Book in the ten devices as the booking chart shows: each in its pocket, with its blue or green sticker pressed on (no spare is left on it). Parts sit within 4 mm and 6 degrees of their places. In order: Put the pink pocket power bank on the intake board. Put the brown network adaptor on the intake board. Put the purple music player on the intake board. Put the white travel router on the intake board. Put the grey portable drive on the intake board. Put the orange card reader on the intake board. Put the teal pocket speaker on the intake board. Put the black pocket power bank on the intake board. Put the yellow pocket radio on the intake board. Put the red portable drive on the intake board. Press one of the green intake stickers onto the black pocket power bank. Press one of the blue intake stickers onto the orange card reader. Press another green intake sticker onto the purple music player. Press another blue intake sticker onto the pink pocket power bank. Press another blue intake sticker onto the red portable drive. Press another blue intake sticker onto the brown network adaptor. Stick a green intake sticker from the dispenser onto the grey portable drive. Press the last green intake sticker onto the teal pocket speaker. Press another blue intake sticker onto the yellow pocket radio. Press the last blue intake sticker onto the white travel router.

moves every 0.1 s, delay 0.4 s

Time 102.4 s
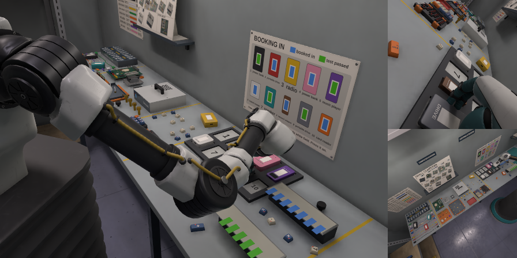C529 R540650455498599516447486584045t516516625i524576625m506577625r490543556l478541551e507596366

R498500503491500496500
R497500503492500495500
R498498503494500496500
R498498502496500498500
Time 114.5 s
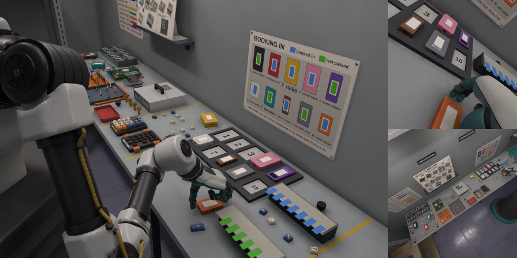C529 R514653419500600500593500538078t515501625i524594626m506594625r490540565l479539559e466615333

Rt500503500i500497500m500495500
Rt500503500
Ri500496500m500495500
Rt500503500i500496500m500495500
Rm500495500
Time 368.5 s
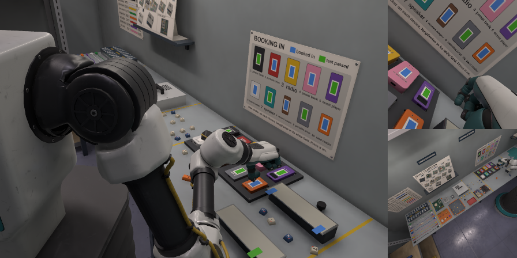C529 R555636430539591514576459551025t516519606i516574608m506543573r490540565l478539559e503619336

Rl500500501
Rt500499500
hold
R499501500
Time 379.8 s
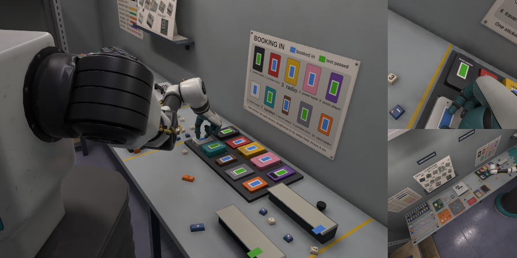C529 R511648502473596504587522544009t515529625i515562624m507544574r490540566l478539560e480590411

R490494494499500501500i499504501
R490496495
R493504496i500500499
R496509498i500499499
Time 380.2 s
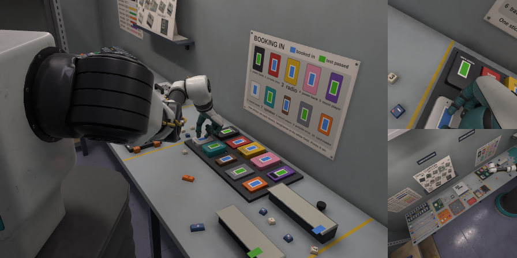C529 R511647502468595501585528544009t515529625i515563626m507544574r490540566l478539560e482586413

R498509498
R497506497i500501501
R496499497
R496492497499500500500i499503501
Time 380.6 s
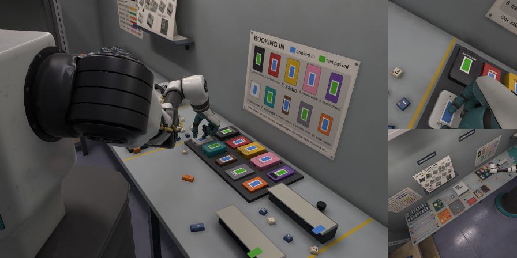C529 R508647501468595501585528544009t515529625i515564625m507544574r490540566l478539560e480589411

R497487498500499495500i499503501
R499484500501497489500
R498484500501496486500i500500499
R499485501502496485500i500499500
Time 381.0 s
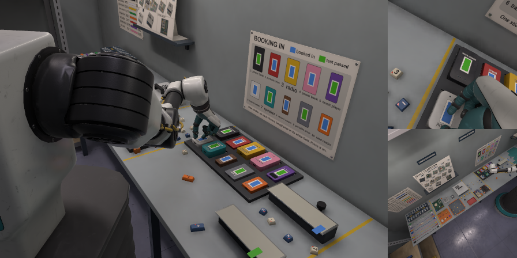C529 R508647501468595501585528544009t515529625i516563625m507544574r490540566l478539560e480589412

R499486501502497485500i500499500
R499487501502497484500
R499486502501497485500
R498488501501497486500
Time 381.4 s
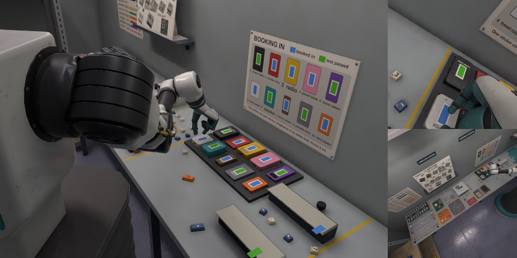C529 R508642501482598501587515547009t515529625i515564625m507544574r490540566l478539560e477591410

R499492500501498491500
hold
hold
hold
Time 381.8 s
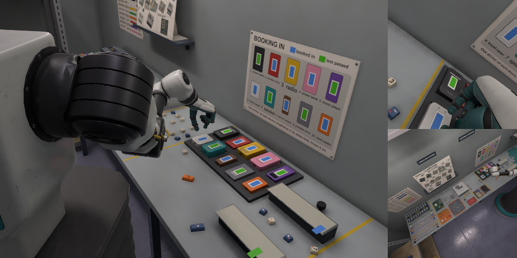C529 R509637502502600503586496551009t515530625i515564626m507543574r490540566l478539560e472593408

R496489497501500499500t500489500i500511500
R491479494502500498500t500477500i500523500
R486469492502500496500t500467500i500533500
R485465490502500495500t500470499i500528499
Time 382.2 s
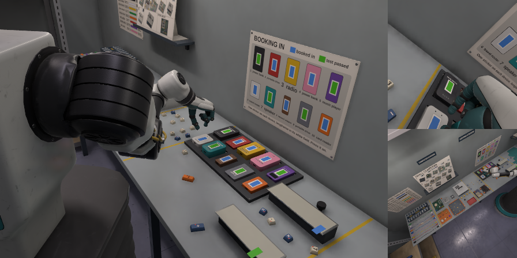C529 R509636502508600504585491552009t515530625i515564626m507543574r490540566l478539560e471594408

R486467492502500496500t500479498i500519497
R489475493502500497500
R494485496
hold
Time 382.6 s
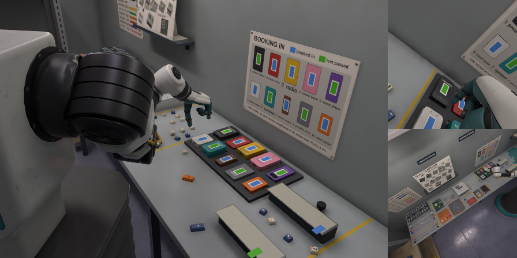C529 R506628500511599507585487552050t515503625i515593627m506543574r490540566l478539560e468596406

hold
hold
hold
hold
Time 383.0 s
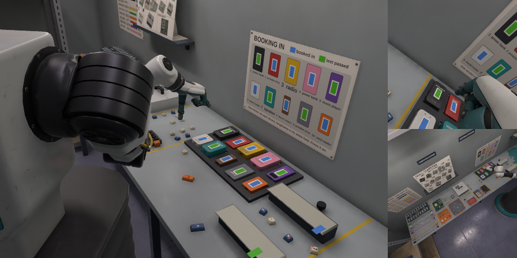C529 R503620498515598509584483552071t515488623i515605624m506543574r490540566l478539560e463597404

hold
hold
hold
hold
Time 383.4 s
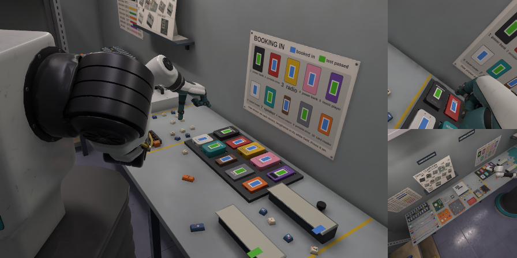C529 R503620498515599509584483552071t515488623i515605624m506543574r490540566l478539560e463597404

hold
hold
hold
hold
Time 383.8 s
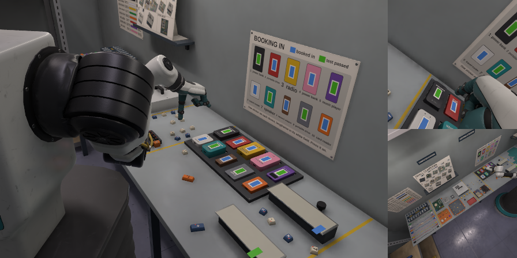C529 R503620498515599509584483552071t515488623i515605624m506544574r490540566l478539560e463597404

done
